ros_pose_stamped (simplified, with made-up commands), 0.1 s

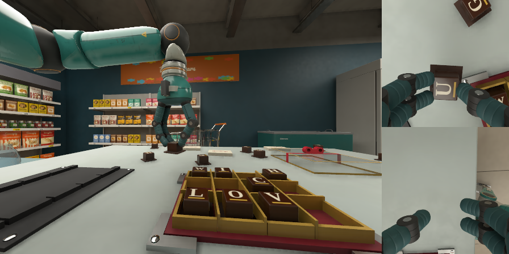R 378 -258 134, 1 0 -100, -97 -25 -1, 32, tips 0 -25 145, 12 24 146, -12 24 146. L 454 175 77, 3 1 -100, -12 -99 -2, 22, tips 0 20 144, 12 -19 146, -12 -19 146. Base. Head 20 0. Camera 177 31 109, 94 35 0, 35 -94 0
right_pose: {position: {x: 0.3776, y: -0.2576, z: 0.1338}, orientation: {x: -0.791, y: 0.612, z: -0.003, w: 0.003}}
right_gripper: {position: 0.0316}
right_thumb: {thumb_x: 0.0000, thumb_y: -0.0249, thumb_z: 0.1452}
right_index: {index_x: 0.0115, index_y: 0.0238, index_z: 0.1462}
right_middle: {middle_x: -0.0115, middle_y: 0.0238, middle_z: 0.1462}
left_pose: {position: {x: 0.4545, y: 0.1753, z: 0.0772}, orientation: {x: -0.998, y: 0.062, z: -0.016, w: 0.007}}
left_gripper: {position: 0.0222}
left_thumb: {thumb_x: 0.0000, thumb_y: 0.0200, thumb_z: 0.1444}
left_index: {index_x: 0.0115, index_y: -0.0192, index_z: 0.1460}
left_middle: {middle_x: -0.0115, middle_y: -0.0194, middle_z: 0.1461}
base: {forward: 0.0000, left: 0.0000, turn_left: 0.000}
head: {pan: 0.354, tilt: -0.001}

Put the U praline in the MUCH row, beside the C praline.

right_pose: {position: {x: 0.3777, y: -0.2576, z: 0.1342}, orientation: {x: -0.791, y: 0.612, z: -0.003, w: 0.003}}
right_gripper: {position: 0.0317}
right_thumb: {thumb_x: 0.0000, thumb_y: -0.0250, thumb_z: 0.1452}
right_index: {index_x: 0.0115, index_y: 0.0232, index_z: 0.1461}
right_middle: {middle_x: -0.0115, middle_y: 0.0232, middle_z: 0.1461}
left_pose: {position: {x: 0.4341, y: 0.1431, z: 0.0774}, orientation: {x: -0.969, y: 0.248, z: -0.013, w: 0.002}}
left_gripper: {position: 0.0071}
left_thumb: {thumb_x: 0.0000, thumb_y: 0.0033, thumb_z: 0.1379}
left_index: {index_x: 0.0115, index_y: -0.0053, index_z: 0.1410}
left_middle: {middle_x: -0.0115, middle_y: -0.0064, middle_z: 0.1420}
base: {forward: 0.0000, left: -0.0002, turn_left: 0.000}
